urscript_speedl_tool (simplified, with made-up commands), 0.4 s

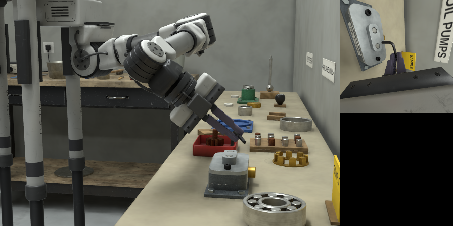R 127 188 949, 78 63 3, 62 -78 2, 6. Base. Camera 1167, 0 16 99, 100 0 0

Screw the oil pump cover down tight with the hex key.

speedl(in_tool([-0.097, -0.018, 0.018, 0.17, 0.45, -0.38]), a=5)
rq_move(255)
set_base([0.000, 0.000, 0.000])
